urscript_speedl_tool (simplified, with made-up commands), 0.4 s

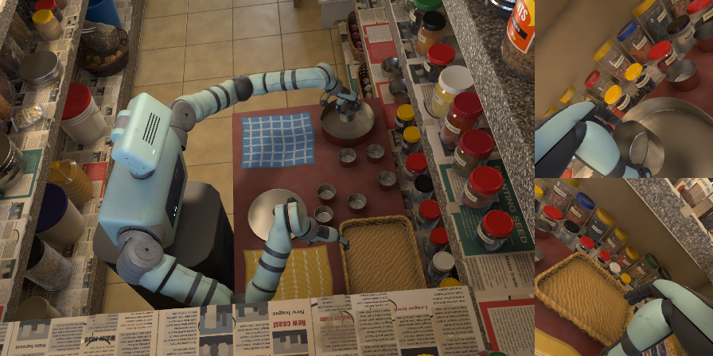R 37 1228 524, 0 100 0, 99 0 -10, 81, tips 13 -10 103, 18 89 104, 3 90 105. L 153 1363 1113, 0 100 0, -100 0 -4, 38, tips 13 -4 105, 13 -71 105, 5 -38 53. Base. Camera 2270, -9 85 52, 99 11 0

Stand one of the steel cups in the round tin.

right: speedl(in_tool([0.000, 0.000, 0.000, 0.00, 0.00, 0.00]), a=5)
right: rq_move(0)
right: set_thumb([0.000, 0.000, 0.000])
right: set_index([0.000, 0.000, 0.000])
right: set_middle([0.000, 0.000, 0.000])
left: speedl(in_tool([-0.003, -0.004, 0.091, 0.00, 0.00, 0.00]), a=5)
left: rq_move(183)
left: set_thumb([0.000, 0.000, 0.000])
left: set_index([0.000, 0.000, 0.000])
left: set_middle([0.000, 0.000, 0.000])
set_base([0.000, 0.000, 0.000])
